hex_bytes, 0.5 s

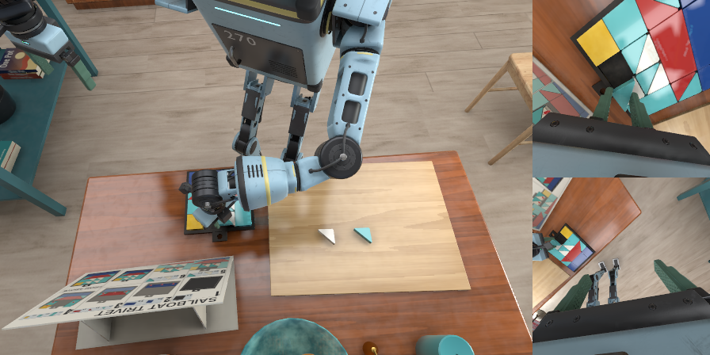R -450 510 516, 0 100 0, -91 0 41, 110. L -151 866 306, 1 100 0, 66 0 76, 30. Camera 918, -2 89 45, 100 2 0

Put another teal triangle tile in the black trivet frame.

8008008008008008000008087F188F7F07F4813C48
